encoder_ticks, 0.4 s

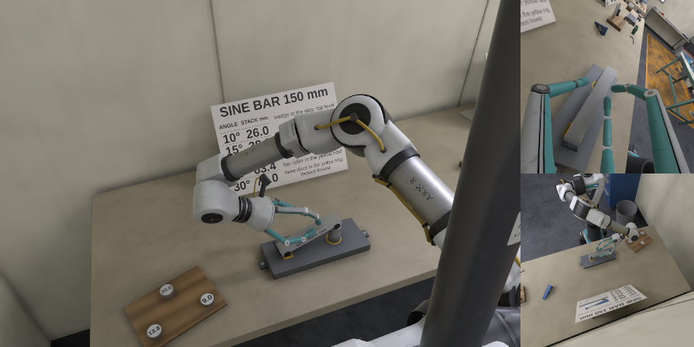R joints 117 -6 -129 75 -77 113 62, 512 -89 117, 0 -84 -54, -100 -3 5, 38, tips 0 -47 199, 13 8 200, -13 8 200. Torso joints 295. Camera -129 224 853, 75 -22 -62, -32 -95 -6
3381,1976,583,2903,1173,3330,2752,38,0,-47,199,13,8,200,-13,8,200,295

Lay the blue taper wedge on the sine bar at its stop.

3516,2177,578,3099,1100,3220,2635,39,0,-47,199,14,8,200,-13,8,200,294
